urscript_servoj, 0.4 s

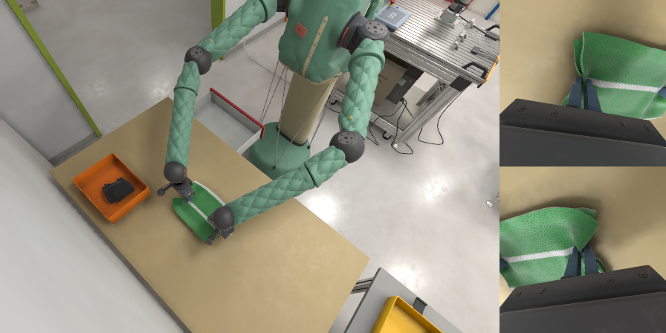R joints 77 6 -100 44 96 -67 39, 998 54 821, 0 16 -99, -3 -99 -16, 8. L joints 84 27 -112 54 -71 62 -160, 999 259 824, 0 -15 -99, -4 -99 15, 7. Torso joints 756. Base. Camera 1229 491 1924, -44 -27 -86, -66 74 10
servoj([1.3501, 0.0971, -1.7426, 0.7716, 1.6774, -1.1737, 0.6808]) # right
rq_move(237) # right
servoj([1.4577, 0.4756, -1.9586, 0.9510, -1.2375, 1.0883, -2.7885]) # left
rq_move(240) # left
set_torso([0.756])
set_base([0.000, 0.000, 0.0000])

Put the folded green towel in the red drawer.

servoj([1.4001, 0.1807, -1.7281, 0.9415, 1.6551, -1.2043, 0.7706]) # right
rq_move(246) # right
servoj([1.5211, 0.5253, -1.9654, 1.0882, -1.2665, 1.0987, -2.7007]) # left
rq_move(246) # left
